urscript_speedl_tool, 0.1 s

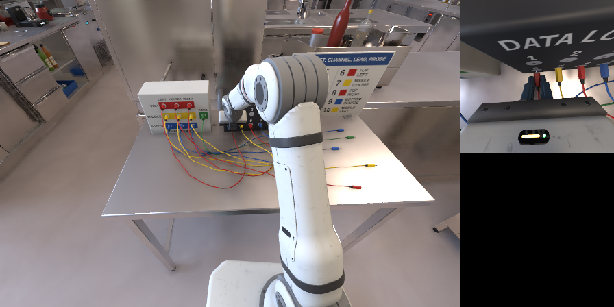R 8 541 701, -3 86 50, 100 1 4, 12. Base. Head 3 46. Camera 591, 0 72 70, 100 0 0

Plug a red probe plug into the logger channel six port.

speedl(in_tool([0.002, -0.002, 0.010, 0.00, 0.00, 0.00]), a=5)
rq_move(254)
set_base([0.000, 0.000, 0.00])
set_head([0.00, 0.00])
